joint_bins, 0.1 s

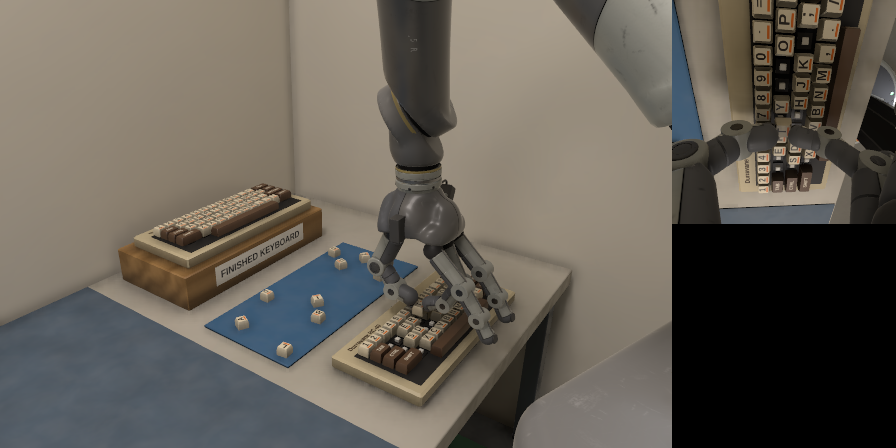R joints -25 41 -42 117 26 47 106, 505 -91 54, -7 -2 -100, -94 -33 8, 8, tips 0 -18 158, 30 112 167, 0 14 161, -30 112 166. Torso joints 812. Camera -16 405 497, 76 -51 -41, -56 -83 0

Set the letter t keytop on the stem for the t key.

129 129 129 128 129 127 127 0 128 128 128 128 128 128 128 128 128 128 128 128 128
